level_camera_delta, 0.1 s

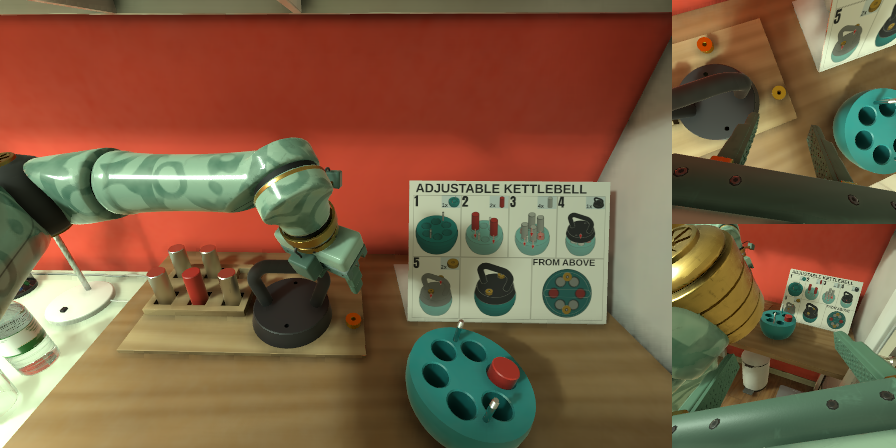R 322 218 -219, -23 19 96, 89 -35 28, 110. L 3 304 341, 25 91 34, 82 -1 -57, 56. Base. Head 22 31. Camera 500, 0 52 86, 100 0 0

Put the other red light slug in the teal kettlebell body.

R500500500 L447501521500482502500
